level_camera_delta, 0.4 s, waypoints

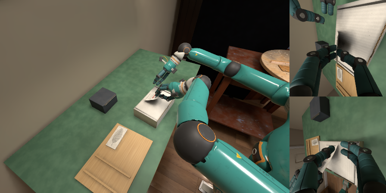R 80 507 601, -62 73 -30, 40 61 69, 14, tips 0 -16 145, 12 15 147, -12 15 147. L 91 503 489, -62 68 39, 58 73 -36, 0, tips 0 4 145, 12 -8 146, -12 -8 147. Base. Camera 641, 2 73 69, 100 -2 0

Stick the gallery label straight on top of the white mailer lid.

R464524445500500500499t500501499i500499499m500500500 L507523494484500473500t500491496i500509496m500511495 B500500500
